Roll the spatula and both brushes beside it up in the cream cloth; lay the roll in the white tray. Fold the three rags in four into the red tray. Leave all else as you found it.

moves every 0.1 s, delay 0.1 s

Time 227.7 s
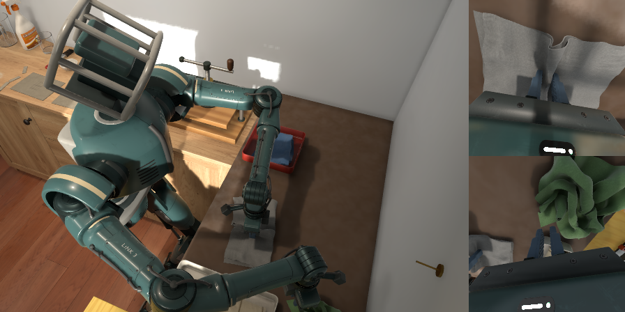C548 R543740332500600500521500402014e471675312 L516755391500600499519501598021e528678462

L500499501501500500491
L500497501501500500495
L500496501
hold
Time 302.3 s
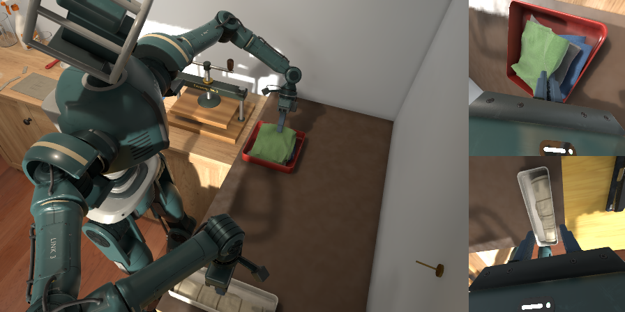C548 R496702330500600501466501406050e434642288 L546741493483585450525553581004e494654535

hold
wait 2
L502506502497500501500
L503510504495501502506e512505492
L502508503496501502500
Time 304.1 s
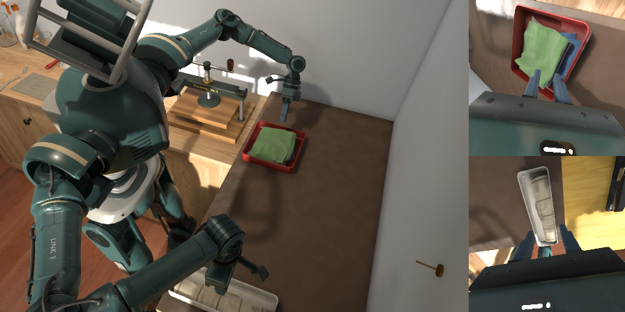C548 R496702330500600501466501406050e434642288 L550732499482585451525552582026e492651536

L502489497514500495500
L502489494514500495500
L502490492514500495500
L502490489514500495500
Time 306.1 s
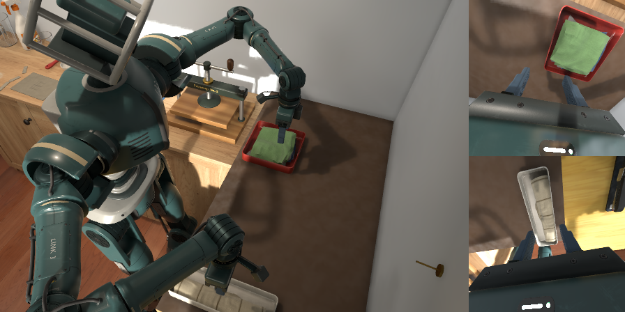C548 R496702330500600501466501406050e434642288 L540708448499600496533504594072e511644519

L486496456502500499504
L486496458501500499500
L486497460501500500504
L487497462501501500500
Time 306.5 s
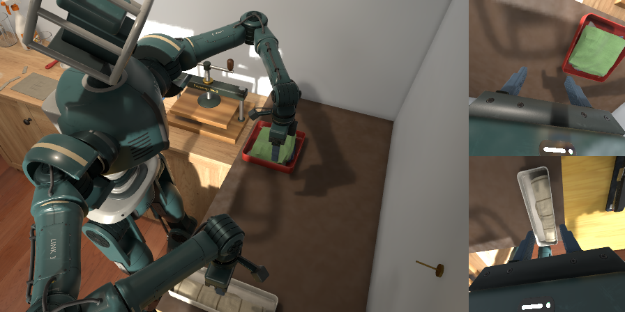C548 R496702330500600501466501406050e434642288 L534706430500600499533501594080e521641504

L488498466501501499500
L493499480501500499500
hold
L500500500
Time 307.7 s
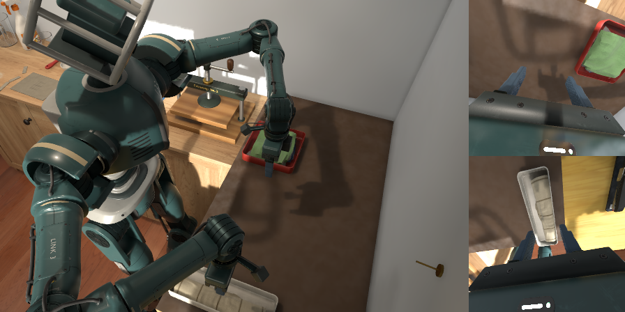C548 R496702330500600501466501406050e434642288 L530705421500600500533499594080e524641495

hold
hold
hold
hold
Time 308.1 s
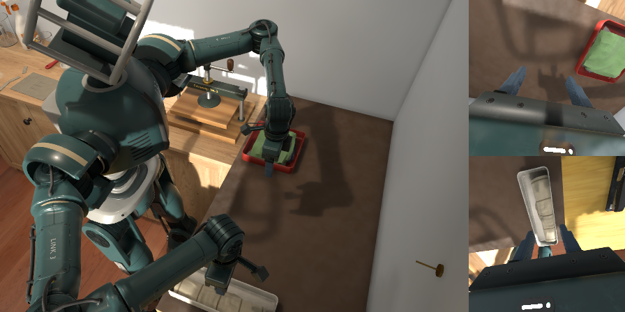C548 R496702330500600501466501406050e434642288 L530705421500600500533499594080e524641495

done
